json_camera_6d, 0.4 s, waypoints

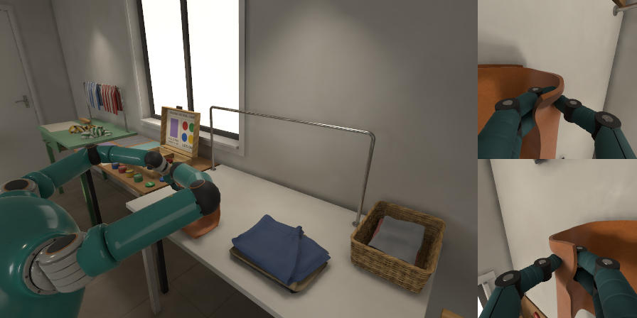R -117 169 1123, 43 53 74, -49 82 -30, 0, tips 0 -3 141, 12 8 145, -12 8 145. L -257 127 1249, 41 53 74, 50 -81 30, 0, tips 0 4 141, 12 -7 144, -12 -6 144. Base. Camera 695, 0 -93 -36
{"right": {"position": [-0.117, 0.169, 1.123], "rotation": [0.758, 0.237, -0.608, -0.495, 0.816, -0.298], "gripper": 0.000, "thumb": [0.000, -0.003, 0.141], "index": [0.012, 0.008, 0.145], "middle": [-0.012, 0.008, 0.145]}, "left": {"position": [-0.257, 0.127, 1.249], "rotation": [-0.765, -0.248, 0.595, 0.499, -0.811, 0.304], "gripper": 0.000, "thumb": [0.000, 0.004, 0.141], "index": [0.012, -0.007, 0.144], "middle": [-0.012, -0.006, 0.144]}, "base": [0.000, 0.000, 0.000]}

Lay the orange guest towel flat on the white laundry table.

{"right": {"position": [-0.150, 0.220, 1.099], "rotation": [0.764, 0.234, -0.601, -0.468, 0.842, -0.268], "gripper": 0.000, "thumb": [0.000, 0.018, 0.127], "index": [0.012, -0.012, 0.135], "middle": [-0.012, -0.013, 0.134]}, "left": {"position": [-0.290, 0.176, 1.226], "rotation": [-0.768, -0.245, 0.591, 0.477, -0.835, 0.274], "gripper": 0.000, "thumb": [0.000, -0.017, 0.128], "index": [0.012, 0.013, 0.134], "middle": [-0.012, 0.012, 0.134]}, "base": [0.000, 0.000, 0.000]}
